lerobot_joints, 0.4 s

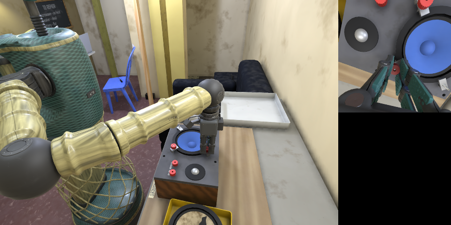R joints 94 39 86 95 -87 -89 -134, 791 -139 1035, -1 0 -100, -19 98 0, 15. Torso joints 707. Base. Camera 854 -664 1551, -30 78 -56, 95 31 -8
{"j1.pos": 93.5, "j2.pos": 38.6, "j3.pos": 86.3, "j4.pos": 95.4, "j5.pos": -87.2, "j6.pos": -88.7, "j7.pos": -134.1, "grip.pos": 14, "t1.pos": 707.2, "forward.pos": 0.0, "left.pos": 0.0, "turn_left.pos": 0.0}

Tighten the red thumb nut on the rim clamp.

{"j1.pos": 93.5, "j2.pos": 38.6, "j3.pos": 86.3, "j4.pos": 95.3, "j5.pos": -87.4, "j6.pos": -88.9, "j7.pos": -99.1, "grip.pos": 0, "t1.pos": 707.7, "forward.pos": 0.0, "left.pos": 0.0, "turn_left.pos": 0.0}
